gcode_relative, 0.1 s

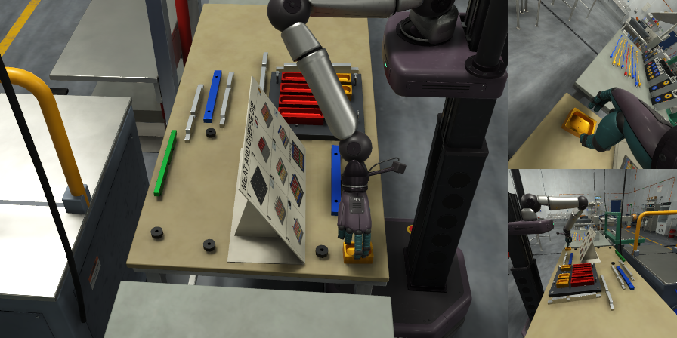R 209 420 910, 0 -1 -100, -6 100 -1, 53, tips 15 13 124, 24 81 126, 7 81 125, -10 40 66, -22 39 59. Base. Camera 342 1354 2058, 9 -71 -70, -100 -9 -3

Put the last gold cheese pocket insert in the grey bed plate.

G4 P0
